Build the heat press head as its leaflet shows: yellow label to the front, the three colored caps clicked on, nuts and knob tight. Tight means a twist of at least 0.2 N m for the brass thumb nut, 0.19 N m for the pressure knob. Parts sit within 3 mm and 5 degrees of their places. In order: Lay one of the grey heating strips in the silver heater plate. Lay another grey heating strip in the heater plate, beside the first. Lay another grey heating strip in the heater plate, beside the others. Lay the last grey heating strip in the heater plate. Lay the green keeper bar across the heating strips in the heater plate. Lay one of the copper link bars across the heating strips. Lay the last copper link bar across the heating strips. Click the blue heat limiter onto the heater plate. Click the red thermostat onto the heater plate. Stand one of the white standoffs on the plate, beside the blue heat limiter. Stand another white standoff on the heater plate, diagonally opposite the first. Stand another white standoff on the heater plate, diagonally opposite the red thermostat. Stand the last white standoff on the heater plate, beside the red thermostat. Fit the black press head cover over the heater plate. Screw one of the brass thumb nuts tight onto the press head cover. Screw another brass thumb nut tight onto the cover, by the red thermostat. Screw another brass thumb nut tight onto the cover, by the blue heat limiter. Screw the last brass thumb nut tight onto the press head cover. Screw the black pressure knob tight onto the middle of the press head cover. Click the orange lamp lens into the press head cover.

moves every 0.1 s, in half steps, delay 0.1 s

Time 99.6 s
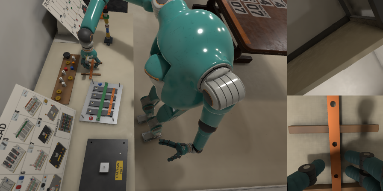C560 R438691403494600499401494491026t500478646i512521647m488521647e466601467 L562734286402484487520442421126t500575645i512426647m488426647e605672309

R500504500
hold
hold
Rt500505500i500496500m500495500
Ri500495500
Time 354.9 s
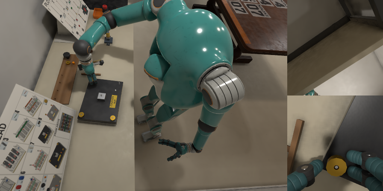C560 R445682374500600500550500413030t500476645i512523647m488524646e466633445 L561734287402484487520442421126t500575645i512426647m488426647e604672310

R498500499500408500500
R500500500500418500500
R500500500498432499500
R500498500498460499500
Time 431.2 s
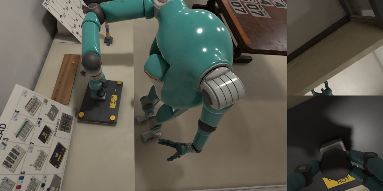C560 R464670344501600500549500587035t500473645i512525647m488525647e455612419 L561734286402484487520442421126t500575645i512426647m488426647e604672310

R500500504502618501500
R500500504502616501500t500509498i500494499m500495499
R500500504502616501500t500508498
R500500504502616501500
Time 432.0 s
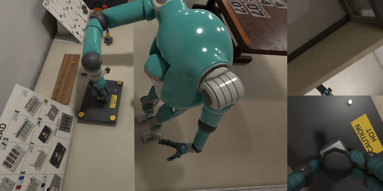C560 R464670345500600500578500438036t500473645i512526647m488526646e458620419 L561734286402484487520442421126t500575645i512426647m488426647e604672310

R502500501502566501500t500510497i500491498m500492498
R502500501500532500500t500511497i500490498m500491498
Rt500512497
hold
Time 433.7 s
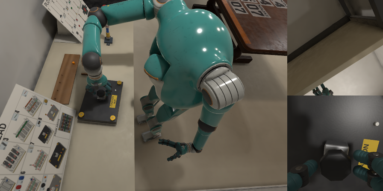C560 R464670345500600500598500522047t500468645i512532647m488532646e456615419 L561734287402484487520442421126t500575645i512426647m488426647e604672310

R500498500501386498500
R500500500498384499500
R500500500498384499500
R500500500500384500500
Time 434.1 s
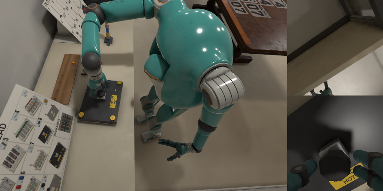C560 R464670345500600500547500588047t500467645i512532647m488532646e455611419 L561734286402484487520442421126t500575645i512426647m488426647e604672310

R501500498500384500500
R500500500500384500500
R500500500498386499500
R500500500499384497500
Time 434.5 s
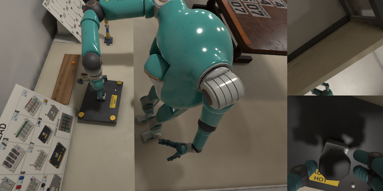C560 R464670345500600500463500593047t500467645i512532647m488532646e455608419 L561734286402484487520442421126t500575645i512426647m488426647e604672310

R500500500500384500500
R500500500500386500500
R502500501500384500500
R500500500500384500500
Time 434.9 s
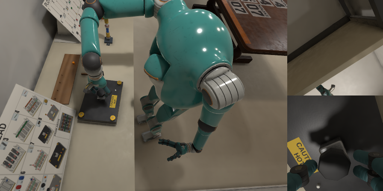C560 R464670345500600500402500522047t500467645i512532647m488532646e454604419 L561734286402484487520442421126t500575645i512426647m488426647e604672310

R500500500500384500500
R500500500500384500500
R499500502501384498500
R499500502501384498500
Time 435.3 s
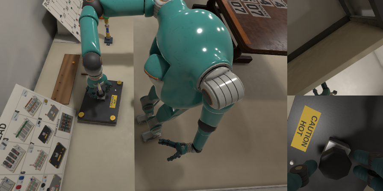C560 R464670345500600500420500440047t500467645i512532647m488532646e454602418 L561734287402484487520442421126t500575645i512426647m488426647e604672310

R499500502498392499500
R500500500498406499500
R500500500500434500500
R500500500500470500500
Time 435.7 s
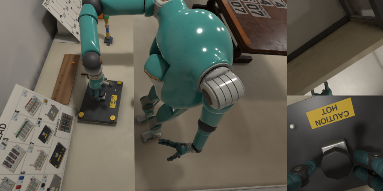C560 R464670345500600500477500403047t500467645i512532647m488532646e454601419 L561734287402484487520442421126t500575645i512426647m488426647e604672310

hold
R500500500500500500500
hold
Rt500505500i500494500m500495500
hold
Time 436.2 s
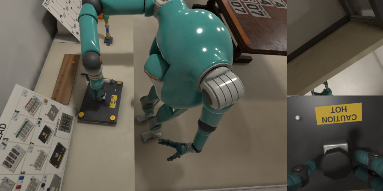C560 R464670345500600500490500400047t500467645i512532647m488532646e453600419 L561734287402484487520442421126t500575645i512426647m488426647e604672310

hold
Rt500501500i500499499m500499500
Rt500505498i500495498m500496499
Rt500511497i500490497m500492498
Rt500508498i500492499m500494499
Rt500509498i500491498m500492498
R500500500500510500500t500511497i500489498m500491498
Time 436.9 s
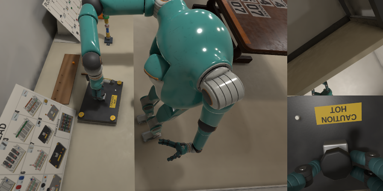C560 R464670345500600500490500401036t500474645i512527646m488526646e453600419 L561734286402484487520442421126t500575645i512426647m488426647e604672310

R500500500500526500500i500489497
R500500500500554500500t500513497i500488497m500490498
R500500500500588500500t500512497
R500500500502608501500t500511497i500489498m500491498
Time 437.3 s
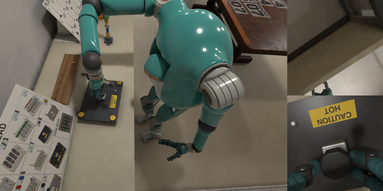C560 R464670345500600500469500405035t500474645i512526646m488526646e454601419 L561734287402484487520442421126t500575645i512426647m488426647e604672310

R500500500502616501500t500510497i500490498m500492498
R500500500500616500500i500491498m500493498
R500500500500616500500t500510498
R498500499500618500500t500509498i500492498m500494499
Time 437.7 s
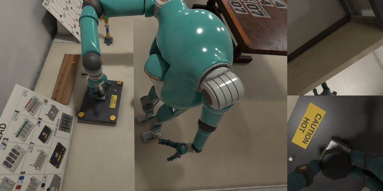C560 R464670345500600500409500459035t500474645i512526647m488526646e454603419 L561734286402484487520442421126t500575645i512426647m488426647e604672310

R498500499499616502500
R498500499501616503500t500510497
R498500499502616501500t500511497
R497500501500618500500
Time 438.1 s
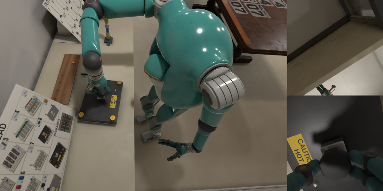C560 R464670345500600500410500543035t500473645i512526647m488525646e454606419 L561734287402484487520442421126t500575645i512426647m488426647e604672310

R497500501499618502500
R497500501501618503500t500510497i500493498
R497500501502616501500
R496500503500616500500
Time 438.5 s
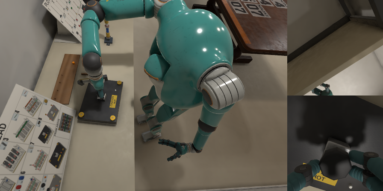C560 R464670344500600500475500597035t500473645i512526647m488525646e455609419 L561734286402484487520442421126t500575645i512426647m488426647e604672310

R496500503500616500500
R496500503502616501500
R496500503502618501500
R496500503502618501500
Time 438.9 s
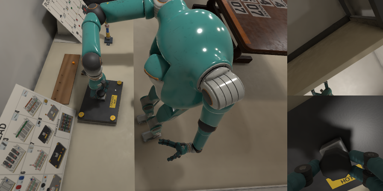C560 R464670344500600500558500582035t500473645i512526647m488525647e456612419 L561734286402484487520442421126t500575645i512426647m488426647e604672310

R498500504502618501500
R497500505502616501500
R498500504500616500500
R500500504500616500500
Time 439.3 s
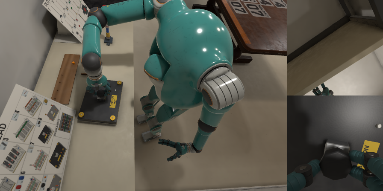C560 R464670344500600500600500497035t500474645i512526647m488526647e457618419 L561734286402484487520442421126t500575645i512426647m488426647e604672310

R500500504502616501500i500491498m500492498
R500500504502608501500
R501500503500596500500
R501500503500566500500
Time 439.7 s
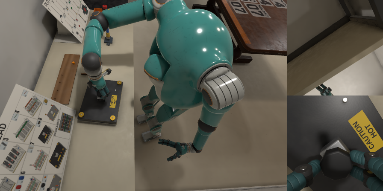C560 R463670345500600500572500430035t500474645i512527647m488526647e458621419 L561734286402484487520442421126t500575645i512426647m488426647e604672310

R501500503500530500500
hold
hold
R501500503502496501500t500507498i500493498m500494498
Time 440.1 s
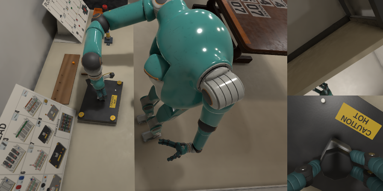C560 R463670345500600499548499412035t500474645i512527647m488526647e459623419 L561734286402484487520442421126t500575645i512426647m488426647e604672310

R501500503502490501500t500502500i500498500m500498500
R501500503501478498500t500499500i500501500m500501500
R501500503501460498500t500498500i500502500m500502500
R500500500500426500500t500496500i500503500m500503500
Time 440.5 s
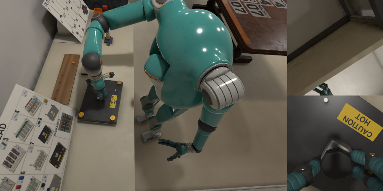C560 R463670345500600500554500416037t500473645i512528647m488527647e459623419 L561734286402484487520442421126t500575645i512426647m488426647e604672310

R500500500500398500500t500495500i500504500m500504500
R500498500500386500500i500503500
R501500498500384500500
R501500498498384499500
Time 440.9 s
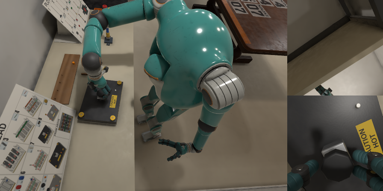C560 R463670345500600500595500468045t500469645i512532647m488531647e457618419 L561734287402484487520442421126t500575645i512426647m488426647e604672310

R500500500499384497500t500499500
R500500500500384500500
R499500497500386500500
R501500498500384500500
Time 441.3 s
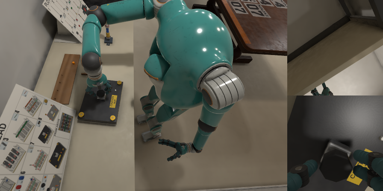C560 R463670345500600500586500552047t500468645i512532647m488532647e456614419 L561734287402484487520442421126t500575645i512426647m488426647e604672310

R500500500500384500500
R502500501500384500500
R502500501501384498500
R500500500501384498500
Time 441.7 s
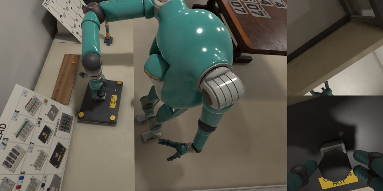C560 R464670345500600500516500599047t500468645i512532647m488532647e455610419 L561734287402484487520442421126t500575645i512426647m488426647e604672310

R500498500498386499500
R502500501498386499500
R500500500500384500500
R500500500500384500500
